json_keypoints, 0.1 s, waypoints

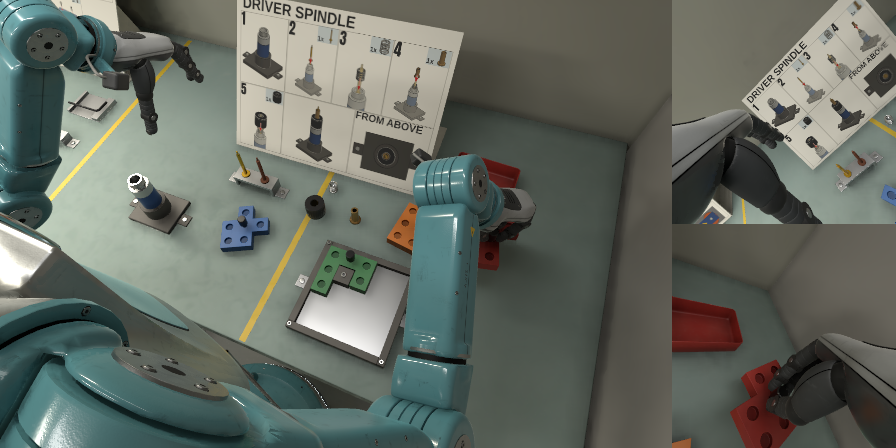R 461 -385 961, 1 0 -100, 62 -78 0, 6, tips 15 35 124, 24 55 126, 6 58 125. L 418 126 1114, 0 0 -100, -100 0 0, 96, tips 15 12 123, 21 -106 124, 4 -106 125. Base. Camera 83 -338 1565, 43 27 -86, 41 -91 -8
{"right": {"points": [459.7, -385.3, 1080.8, 452.4, -374.9, 960.7, 468.9, -395.6, 960.8], "thumb": [15.2, 35.4, 124.3], "index": [24.2, 55.5, 125.9], "middle": [6.4, 58.3, 125.0]}, "left": {"points": [417.6, 125.6, 1233.9, 359.5, 125.6, 1113.9, 475.5, 125.6, 1113.9], "thumb": [15.2, 12.0, 123.1], "index": [21.2, -105.7, 124.2], "middle": [4.1, -106.2, 125.3]}, "base": [0.0, 0.0, 0.000]}

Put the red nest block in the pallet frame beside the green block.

{"right": {"points": [450.3, -374.3, 1084.7, 443.1, -367.0, 964.7, 458.8, -379.3, 964.7], "thumb": [17.9, 50.3, 119.2], "index": [22.0, 47.1, 122.7], "middle": [6.0, 51.8, 122.0]}, "left": {"points": [417.5, 125.7, 1233.8, 359.5, 125.7, 1113.8, 475.5, 125.8, 1113.8]}, "base": [-0.3, -0.3, 0.000]}
